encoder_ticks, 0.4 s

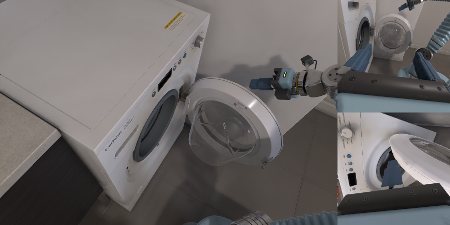R joints 37 -26 -24 97 27 64 -3, 262 -567 758, 77 -9 -63, -61 -34 -71, 0. L joints 2 -9 -4 136 65 82 56, 312 73 694, -3 -100 -7, -100 2 4, 94. Torso joints 110. Camera 299 -19 1281, 23 -49 -84, -86 -51 6
2467,1758,1772,3152,2353,2772,2017,0,2075,1950,2000,3591,2792,2976,2683,94,110

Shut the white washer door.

2392,1853,1498,3085,2440,2913,1837,0,2075,1950,2000,3591,2792,2975,2683,94,110
